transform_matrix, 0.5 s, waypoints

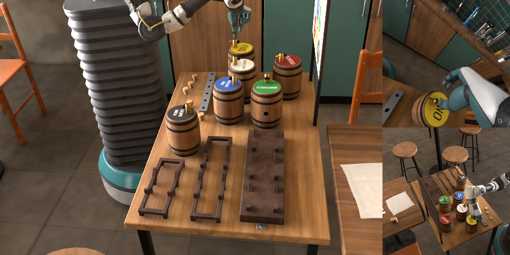R 478 -259 209, 1 1 -100, 39 92 1, 35, tips 14 21 125, 24 71 125, 6 72 125, -10 41 66, -21 39 59. Base. Camera 234 -1785 918, 1 80 -60, 99 -8 -10
matrix: -0.921 0.390 0.008 0.478 0.390 0.921 0.009 -0.259 -0.004 0.011 -1.000 0.209; gripper: 0.035; thumb: 0.014 0.021 0.125; index: 0.024 0.071 0.125; middle: 0.006 0.072 0.125; ring: -0.010 0.041 0.066; little: -0.021 0.039 0.059
base: 0.000 0.000 0.000

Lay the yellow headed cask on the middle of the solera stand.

matrix: -0.921 0.389 0.014 0.477 0.390 0.921 0.017 -0.258 -0.006 0.021 -1.000 0.217; gripper: 0.034; thumb: 0.015 0.022 0.124; middle: 0.006 0.071 0.125; ring: -0.010 0.041 0.065
